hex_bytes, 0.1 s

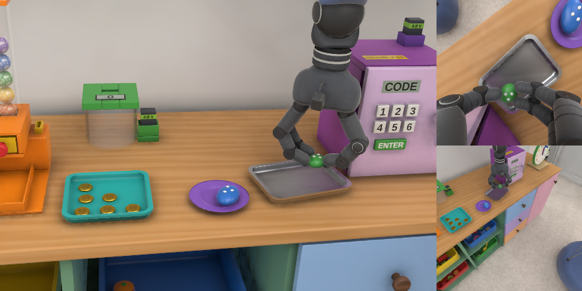R 195 442 857, 0 100 1, -91 0 42, 19, tips 0 -23 158, 15 18 160, -15 18 160. Camera 1183, 2 44 90, 100 -5 0

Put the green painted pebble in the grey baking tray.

805806813800800800F8980081E7ED8007E57F28007EE7F3
